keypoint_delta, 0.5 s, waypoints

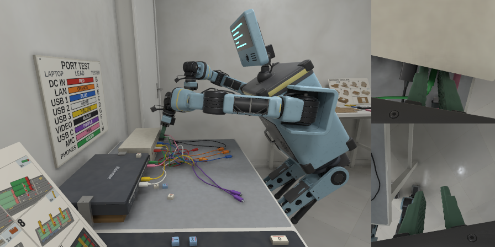R 23 191 1309, -3 100 -1, -33 0 94, 23. L -139 342 1085, -32 95 0, 0 0 100, 15. Base. Camera 398, -1 25 97, 100 3 0

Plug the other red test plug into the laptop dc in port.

R501500500498499501499499501 L502485499498500503498500503 B500500500
